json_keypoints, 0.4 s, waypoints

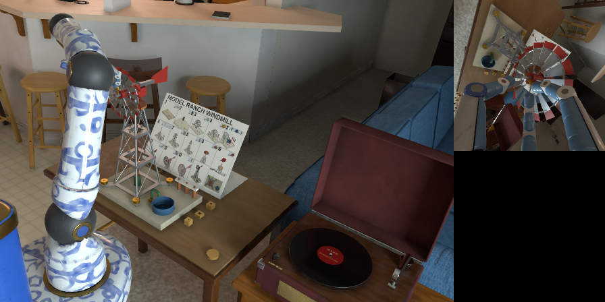R 516 209 467, 57 -14 -81, 79 -17 59, 25, tips 0 -35 147, 12 6 144, -11 6 144. Base. Camera -540 -582 1009, 81 29 -51, 39 -92 8
{"arm": {"points": [447.7, 225.8, 564.0, 498.0, 213.0, 453.5, 533.8, 205.3, 479.9], "thumb": [0.0, -35.4, 146.6], "index": [11.7, 6.3, 144.2], "middle": [-11.4, 6.3, 144.1]}, "base": [0.0, 0.0, 0.000]}

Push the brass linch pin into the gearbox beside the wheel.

{"arm": {"points": [427.4, 229.7, 582.8, 463.8, 219.8, 461.9, 527.9, 206.0, 509.4], "thumb": [0.0, -41.4, 146.6], "index": [35.3, 20.3, 146.8], "middle": [-35.4, 20.8, 146.9]}, "base": [-0.1, -0.1, 0.000]}
